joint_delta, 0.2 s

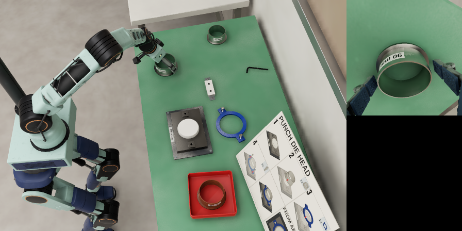R joints -12 51 41 102 -71 30 55, 473 408 30, 27 25 -93, -67 74 1, 115. Torso joints 340. Base. Camera 561 -768 1446, -4 53 -85, 100 -5 -8

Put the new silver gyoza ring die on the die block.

R501500501500499500500500
